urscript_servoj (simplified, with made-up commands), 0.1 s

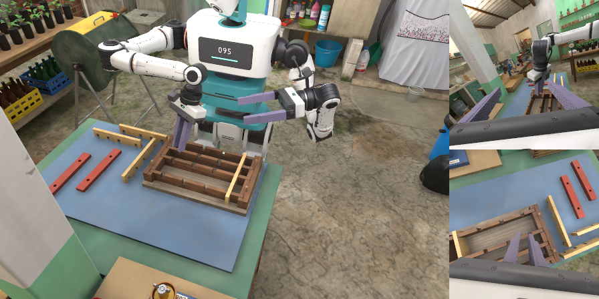R joints 96 19 -91 111 -103 99 119, 438 -66 1001, 31 -17 -94, -48 -88 0, 21. L joints 11 28 23 135 -81 80 -36, 390 146 1172, 42 -90 -14, -90 -39 -19, 128. Torso joints 393. Base. Camera 1121 316 1701, -70 -22 -68, -32 95 2
right: servoj([1.6680, 0.3304, -1.5854, 1.9369, -1.7929, 1.7335, 2.0772])
right: rq_move(213)
left: servoj([0.1912, 0.4941, 0.4007, 2.3605, -1.4069, 1.4004, -0.6220])
left: rq_move(0)
set_torso([0.393])
set_base([0.000, 0.000, 0.0000])

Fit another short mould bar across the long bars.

right: servoj([1.6683, 0.3247, -1.5860, 1.9325, -1.7922, 1.7355, 2.0782])
left: servoj([0.1889, 0.4940, 0.4047, 2.3607, -1.4053, 1.4010, -0.6232])
set_base([0.000, 0.000, -0.0567])
